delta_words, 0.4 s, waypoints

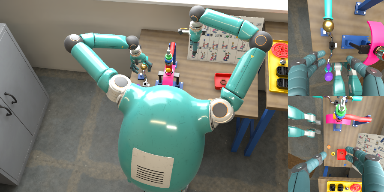R 164 1300 1069, 0 100 0, 5 0 100, 48, tips 0 -33 146, 12 32 147, -12 32 147. L -109 1534 1114, 17 98 -4, 97 -18 -17, 53, tips 0 36 146, 12 -35 147, -12 -34 147. Base. Camera 1704, -6 85 52, 100 7 0

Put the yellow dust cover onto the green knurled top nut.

R right 114 down 53 near 28 ccw 28 close 1t500500500i500500500m500500500 L right 9 down 84 near 9 tipaway 2 tipleft 10 open 1t500500500i500500500m500500500
